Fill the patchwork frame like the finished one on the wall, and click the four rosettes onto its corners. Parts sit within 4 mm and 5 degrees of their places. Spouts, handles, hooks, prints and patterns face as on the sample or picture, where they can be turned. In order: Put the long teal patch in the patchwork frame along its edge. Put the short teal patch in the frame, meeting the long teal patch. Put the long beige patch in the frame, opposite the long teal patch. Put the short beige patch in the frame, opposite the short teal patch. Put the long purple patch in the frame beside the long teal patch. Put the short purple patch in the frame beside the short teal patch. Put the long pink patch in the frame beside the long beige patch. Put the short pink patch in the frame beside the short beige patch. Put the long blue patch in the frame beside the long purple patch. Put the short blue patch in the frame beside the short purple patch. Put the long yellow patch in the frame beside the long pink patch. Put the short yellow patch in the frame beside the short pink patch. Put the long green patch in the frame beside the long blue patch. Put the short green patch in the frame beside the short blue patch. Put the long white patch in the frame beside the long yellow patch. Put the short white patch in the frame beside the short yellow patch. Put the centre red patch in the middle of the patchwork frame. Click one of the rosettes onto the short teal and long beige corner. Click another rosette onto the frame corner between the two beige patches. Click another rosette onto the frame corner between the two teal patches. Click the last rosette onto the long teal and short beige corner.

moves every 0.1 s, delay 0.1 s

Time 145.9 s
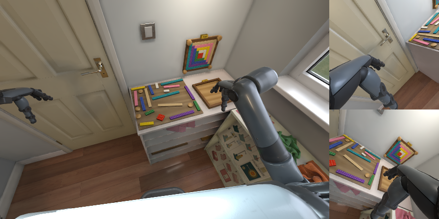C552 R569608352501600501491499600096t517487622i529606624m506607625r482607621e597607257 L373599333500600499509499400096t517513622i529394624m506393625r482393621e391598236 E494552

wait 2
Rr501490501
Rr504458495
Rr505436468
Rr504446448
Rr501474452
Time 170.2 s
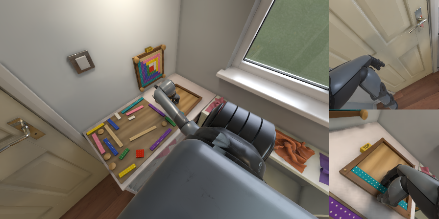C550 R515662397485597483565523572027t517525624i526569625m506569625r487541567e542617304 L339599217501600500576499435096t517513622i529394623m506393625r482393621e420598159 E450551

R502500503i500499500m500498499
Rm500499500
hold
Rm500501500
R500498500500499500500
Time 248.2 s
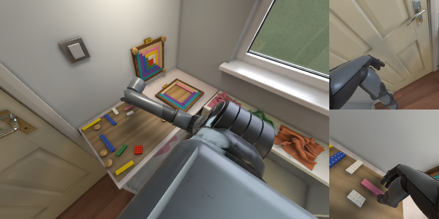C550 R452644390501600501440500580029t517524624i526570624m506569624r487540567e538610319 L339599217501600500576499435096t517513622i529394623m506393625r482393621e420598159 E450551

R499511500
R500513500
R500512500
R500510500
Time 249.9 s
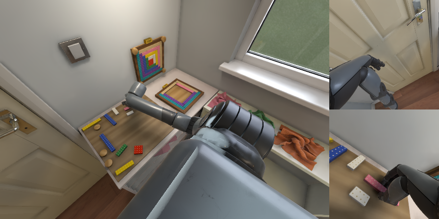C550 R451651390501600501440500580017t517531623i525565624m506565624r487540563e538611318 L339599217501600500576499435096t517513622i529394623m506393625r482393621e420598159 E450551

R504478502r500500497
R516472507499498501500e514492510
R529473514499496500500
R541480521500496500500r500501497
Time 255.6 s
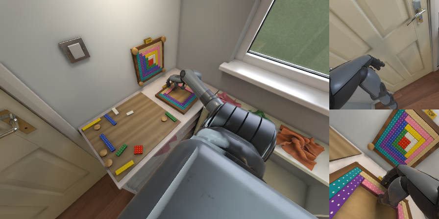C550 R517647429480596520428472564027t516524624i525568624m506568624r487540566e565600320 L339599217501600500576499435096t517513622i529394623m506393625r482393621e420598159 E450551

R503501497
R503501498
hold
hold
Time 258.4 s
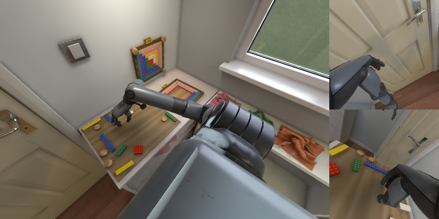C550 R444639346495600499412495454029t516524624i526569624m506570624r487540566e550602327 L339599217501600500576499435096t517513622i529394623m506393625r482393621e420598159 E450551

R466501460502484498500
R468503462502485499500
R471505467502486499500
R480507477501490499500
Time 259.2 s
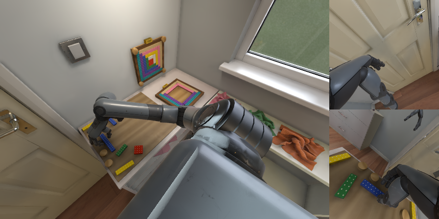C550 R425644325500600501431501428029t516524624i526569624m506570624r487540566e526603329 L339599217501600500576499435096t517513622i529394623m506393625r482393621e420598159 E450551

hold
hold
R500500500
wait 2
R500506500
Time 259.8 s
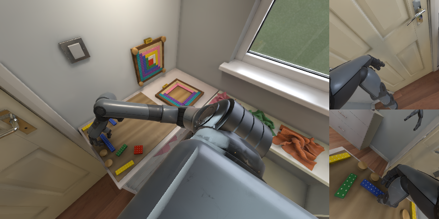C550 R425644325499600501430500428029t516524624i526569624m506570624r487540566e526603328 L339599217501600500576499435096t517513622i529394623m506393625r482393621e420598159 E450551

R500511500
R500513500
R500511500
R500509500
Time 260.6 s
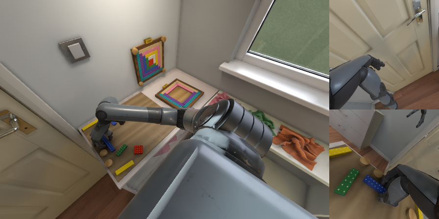C550 R425651325499600501430500428022t517527624i525567624m506566625r487540566e526605327 L339599217501600500576499435096t517513622i529394623m506393625r482393621e420598159 E450551

Rt500505500i500496500m500495500
Rt500500499i500498500m500499500
R501500500t501505499m500499499
Rt501509497i500498499m500497498r500500498
R500500500t501512497i500496499m500496498r500500497
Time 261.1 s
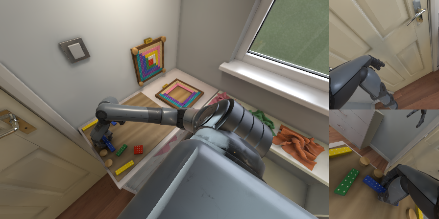C550 R425651325499600501430500428019t517529624i525565625m506564625r487540566e526605327 L339599217501600500576499435096t517513622i529394623m506393625r482393621e420598159 E450551

R500498500m500495498
R500489500i500495498r500500497
R501480501500501500500r500500497
R506477505500508500500
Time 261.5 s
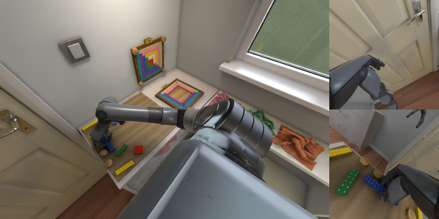C550 R425649325499600501430500428017t517531623i525565625m506564624r487540563e526604327 L339599217501600500576499435096t517513622i529394623m506393625r482393621e420598159 E450551

R512478510500516500500r500500497
R518483515500520500500
R521489518500520500500
R522494519500520500500r500501498
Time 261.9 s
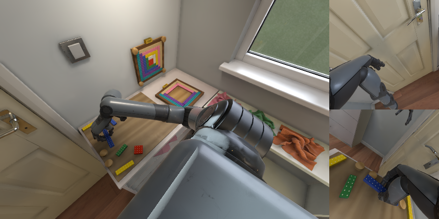C550 R431639330500600502415500447017t517531623i525565624m506564624r487540560e537604327 L339599217501600500576499435096t517513622i529394623m506393625r482393621e420598159 E450551

R522496519500520500500
R523498520500520500500
R523499520500519500500i500495499r500501498e524504487
R524499520500519499500
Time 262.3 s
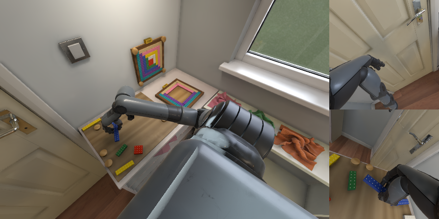C550 R441638338500600501403500474017t517531623i525565624m506564624r487541558e549606323 L339599217501600500576499435096t517513622i529394623m506393625r482393621e420598159 E450551

R523499520500520499500
R523500521500520500500
R523501520500520500500
R523501519500520500500
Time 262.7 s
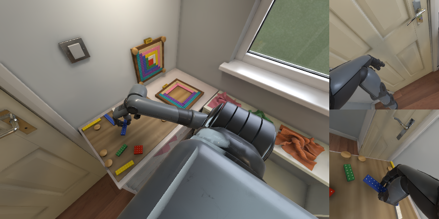C550 R452638347500600501400500504017t517531623i525565624m506564624r487542556e558607316 L339599217501600500576499435096t517513622i529394623m506393625r482393621e420598159 E450551

R523500520500520500500
R523500520500520500500
R523500520500519499500
R522500520500519499500
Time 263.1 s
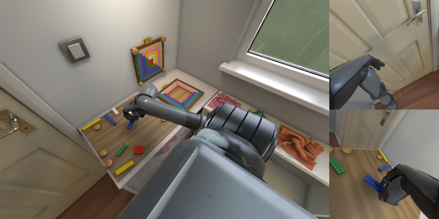C550 R462638355500600500406500534017t517531623i525565624m506564624r487542556e564608310 L339599217501600500576499435096t517513622i529394623m506393625r482393621e420598159 E450551

R522500520500520500500e505506484
R523500520501520500500e504506484
R523500520501520499500e503505486
R523500520500520499500
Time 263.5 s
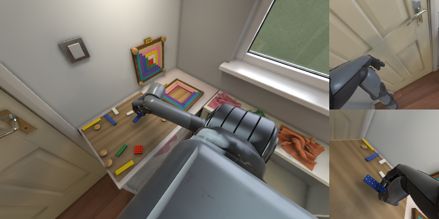C550 R472637364500600501420500560017t517531623i525565624m506564624r487542556e566610303 L339599217501600500576499435096t517513622i529394623m506393625r482393621e420598159 E450551

R523501520500520500500
R523500520500519500500
R523500520500520500500
R523500521500520499500
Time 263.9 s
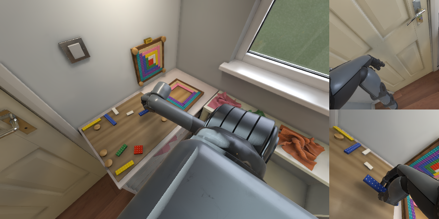C550 R483637373500600500441500581017t517531623i525565624m506564624r487542556e565612299 L339599217501600500576499435096t517513622i529394623m506393625r482393621e420598159 E450551

R523500520500520499500
R523500520501520499500
R523500520501519500500
R523500520500519500500
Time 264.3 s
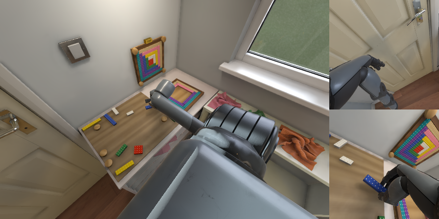C550 R492638380501600500465500594017t517531623i525565624m506564624r487542556e563613298 L339599217501600500576499435096t517513622i529394623m506393625r482393621e420598159 E450551

R523500520500520500500
R522500520500520499500
R522500521500520499500
R523500521500520500500
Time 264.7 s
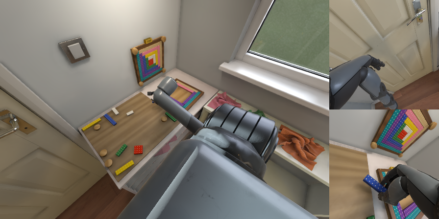C550 R503638390500600499498501600017t517531623i525565624m506564624r487542556e558615299 L339599217501600500576499435096t517513622i529394623m506393625r482393621e420598159 E450551

R523500520501520500500
R523500520501519499500
R523501520500519499500
R523502520500520499500e491498513
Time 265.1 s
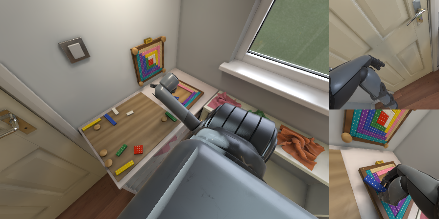C550 R514638398500600500527500596017t517531623i525565624m506564624r487542556e554615303 L339599217501600500576499435096t517513622i529394623m506393625r482393621e420598159 E450551

R523503520500520500500e492497514
R523504520500520500500
R521507518500519499500
R514512513501514499500
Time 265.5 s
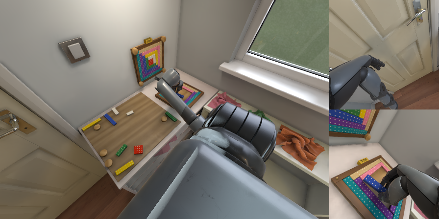C550 R524639407500600499555501583017t517531623i525565624m506564624r487542556e549614309 L339599217501600500576499435096t517513622i529394623m506393625r482393621e420598159 E450551

R508515507501509500500
R504511502
R501505500500501500500
R500502500
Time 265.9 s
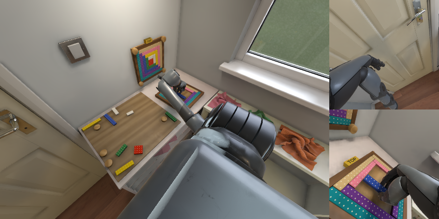C550 R527644409500600500564500576017t517531623i525565624m506564624r487542556e548614309 L339599217501600500576499435096t517513622i529394623m506393625r482393621e420598159 E450551

hold
hold
hold
hold
R499502499501500499500
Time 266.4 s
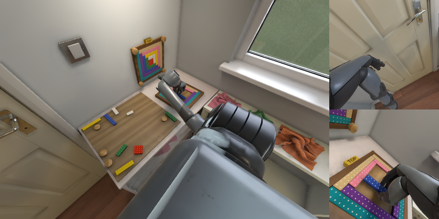C550 R527645410500600500565500576017t517531623i525565624m506564624r487542556e548614309 L339599217501600500576499435096t517513622i529394623m506393625r482393621e420598159 E450551

R498504499501499498500
R499505500
R500503500
R500504500
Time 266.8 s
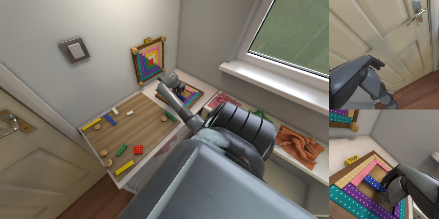C550 R527646409502600500564499577017t517531623i525565624m506564624r487542556e548614309 L339599217501600500576499435096t517513622i529394623m506393625r482393621e420598159 E450551

R500506500
R500507500
R500506500
R500505500
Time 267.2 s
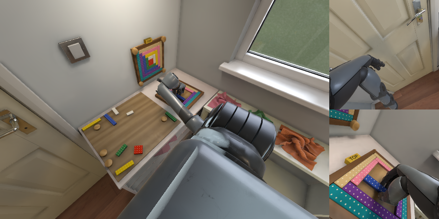C550 R527649409502600500564499577017t517531623i525565624m506564624r487542556e547614309 L339599217501600500576499435096t517513622i529394623m506393625r482393621e420598159 E450551

R500503500t501507498i500496499r500501500
Rt500502500i500499500m500499500r500501500
Rt500499500i500501500m500501500r500499500
Rt500499500i500502500m500502500r500499500
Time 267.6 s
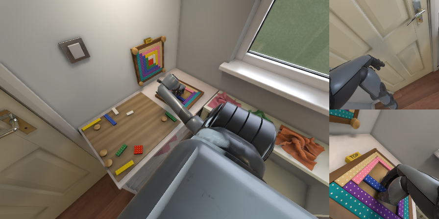C550 R527650410502600500564499577018t516530624i525565624m506564625r486543556e547614308 L339599217501600500576499435096t517513622i529394623m506393625r482393621e420598159 E450551

R500500500t500499500i500502500m500502500
Rt500498500i500502500m500502500
hold
Rt500498500r500499503
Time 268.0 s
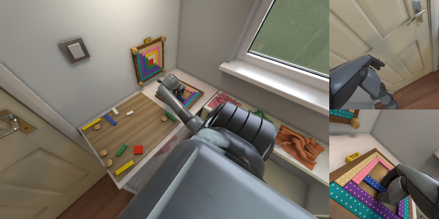C550 R527650410502600500564499577022t516528624i525567624m506567625r487542556e547614308 L339599217501600500576499435096t517513622i529394623m506393625r482393621e420598159 E450551

R500500500499501501500t500498500m500501500r500499505
R501498501495502504500r500500507
R501496502490502508500r500499506
R500495501488502510500r500499505
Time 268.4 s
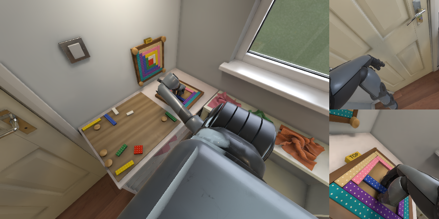C550 R527649410497600495565505576025t516526624i525568624m506568625r487541562e546614311 L339599217501600500576499435096t517513622i529394623m506393625r482393621e420598159 E450551

R498495499489502510500
R496497495493501506500r500500502
R494498492
R493500491
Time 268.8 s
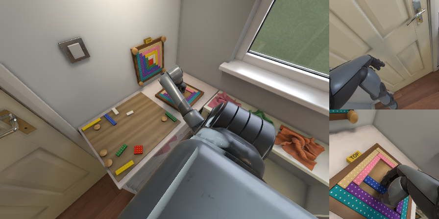C550 R525648408485597483565522572025t516526624i525568624m506568625r487540566e543613313 L339599217501600500576499435096t517513622i529394623m506393625r482393621e419598159 E450551

R494500492
R495500494
R496500496
hold
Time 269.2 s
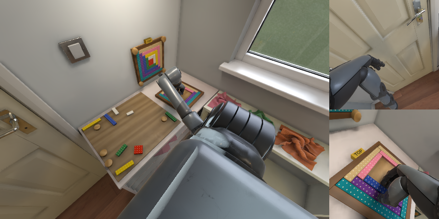C550 R523648405485597483565522572026t516526624i525568624m506568625r487540566e543614311 L339599217501600500576499435096t517513622i529394623m506393625r482393621e420598159 E450551

hold
R501501502
R503501503
R503500503m500499500
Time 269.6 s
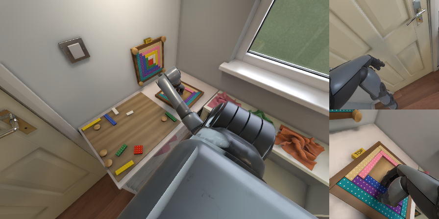C550 R523648405486597483565522573026t516526624i525568624m506569625r487540566e542614311 L339599217501600500576499435096t517513622i529394623m506393625r482393621e419598159 E450551

hold
hold
hold
R499491499e503498502
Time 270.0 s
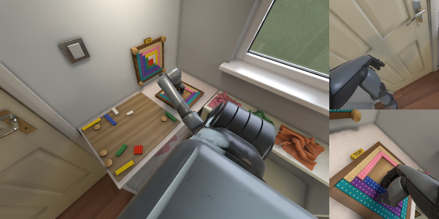C550 R523648406485597483565522573025t516526624i525568624m506568625r487540566e542614312 L339599217501600500576499435096t517513622i529394623m506393625r482393621e420598159 E450551

R495483498
R482481492501500499500
R468484485502500499500t501498500i500502500m500502500
R458489481502499498500
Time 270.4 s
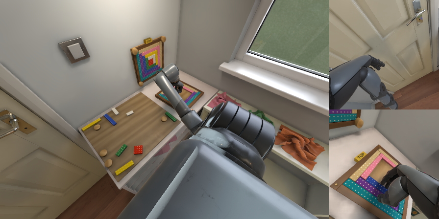C550 R518642404486598484565521573025t516526624i525568624m506568625r487540566e542613312 L339599217501600500576499435096t517513622i529394623m506393625r482393621e419598159 E450551

R453494479502499498500i500501500
R452497478502500498500
R453499479502500498500
R453500479502500498500e479501497
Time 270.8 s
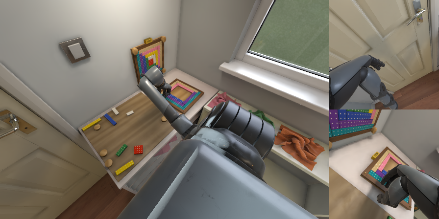C550 R495639394490599488566516574029t517524624i526569624m506570625r487540566e531616309 L339599217501600500576499435096t517513622i529394623m506393625r482393621e420598159 E450551

R453500479502500498500e479500498
R453499478502500498500e476499497
R452499478502500499500e474498497
R452500479502499499500
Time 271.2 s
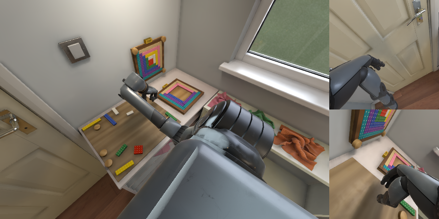C550 R474639385493599491566512574029t517524624i526569624m506570625r487540566e521615308 L339599217501600500576499435096t517513622i529394623m506393625r482393621e420598159 E450551

R453500479502499498500
R453499478502500498500
R453499479502500498500
R453500479502500499500
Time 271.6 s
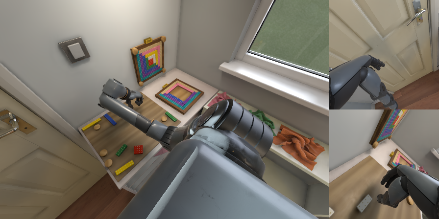C550 R453639376496600494566507575029t517524624i526569624m506570625r487540566e507612307 L339599217501600500576499435096t517513622i529394623m506393625r482393621e420598159 E450551

R453500478502500499500
R453500479503500498500
R453501479503499498500
R456503480502499499500e471481498
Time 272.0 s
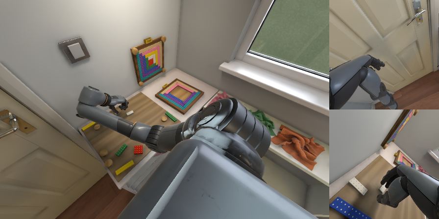C550 R432640368499600498566502575029t517524624i526569624m506570625r487540566e493606305 L339599217501600500576499435096t517513622i529394623m506393625r482393621e420598159 E450551

R462505483502500499500e477481503
R474508488e484486504 L501500500
R486509494e492492503
R494507498e498496503
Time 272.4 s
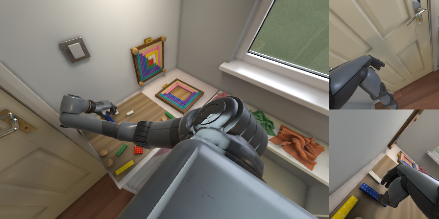C550 R420643362501600500566500575029t517524624i526569624m506570625r487540566e485599306 L340599217501600500576499435096t517513622i529394623m506393625r482393621e420598159 E450551

Re501499504
R500501500
R500500500500500500500
hold
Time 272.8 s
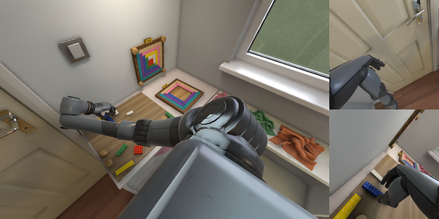C550 R420644362501600499566500575029t517524624i526569624m506570625r487540566e485599307 L340599217501600500576499435096t517513622i529394623m506393625r482393621e420598159 E450551

R500500500
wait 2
R500506500
R499512500500499500500
R499514500
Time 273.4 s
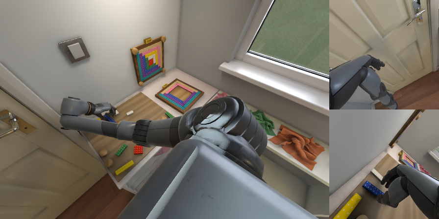C550 R419646362500600499566500575029t517524624i526569624m506570625r487540566e485599307 L340599217501600500576499435096t517513622i529394623m506393625r482393621e420598159 E450551

R499513500
R500510500
R500506500t500504500i500498500m500497500
R501504501t500506500i500496500m500495500
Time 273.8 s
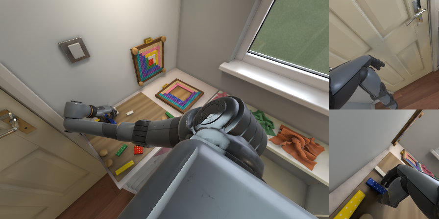C550 R419651362501600499565500576029t517524624i526569624m506570625r487540566e485599306 L340599217501600500576499435096t517513622i529394623m506393625r482393621e420598159 E450551

Rm500495500
Rt500505500i500496500m500495500
R500500500t500504500i500496500m500495500
Rt500499500i500496500m500499500
